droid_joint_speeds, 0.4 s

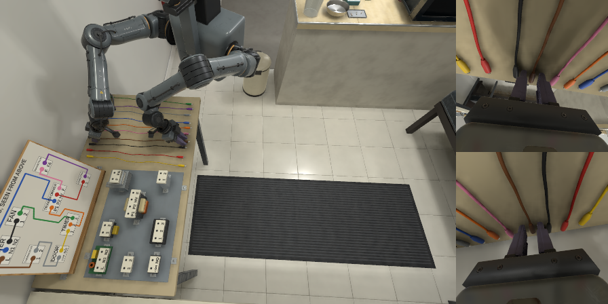R joints 112 10 -134 73 -74 4 -152, 644 -256 18, 26 -46 -85, 87 49 0, 24. L joints 124 -2 -135 99 -69 42 -67, 420 127 17, -23 39 -89, -86 -51 0, 23. Torso joints 288. Base. Camera 745 613 986, -36 -25 -90, -54 84 -1

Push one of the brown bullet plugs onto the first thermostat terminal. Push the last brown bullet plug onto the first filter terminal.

[0.00, 0.00, 0.00, 0.00, 0.00, 0.00, 0.00, 1.00, 0.00, 0.00, 0.00, 0.00, 0.00, 0.00, 0.00, 1.00, 0.000, 0.000, 0.000, 0.000]
